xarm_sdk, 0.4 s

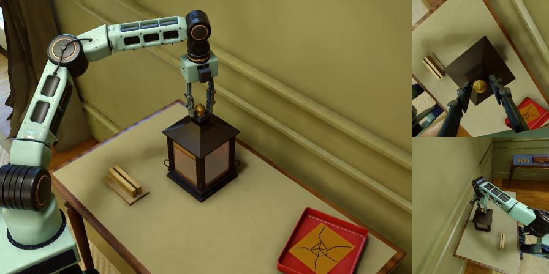R 590 126 302, 0 0 -100, 99 -14 0, 46. Base. Camera 0 -965 1285, 36 65 -66, 87 -50 -2
arm.set_servo_cartesian([590.1, 125.7, 301.5, 179.8, -0.3, 81.9])
arm.set_gripper_position(286)
base.move(0.0, 0.0, 0.0)

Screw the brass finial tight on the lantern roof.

arm.set_servo_cartesian([589.7, 125.7, 302.0, 179.8, -0.1, 132.7])
